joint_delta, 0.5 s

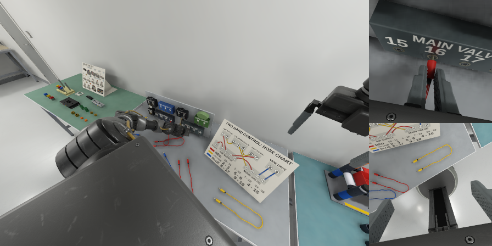R joints 153 -4 -135 101 -28 53 -160, 453 -32 573, 0 0 -100, 0 -100 0, 110. L joints 21 56 -56 82 -6 -36 88, 541 528 60, 64 22 -74, 33 -95 0, 12. Torso joints 917. Base. Head 48 46. Camera 100 59 813, 47 52 -72, 75 -67 0

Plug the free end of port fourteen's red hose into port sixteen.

R500501498499500501498500 L500499504499504500497488 B500500499
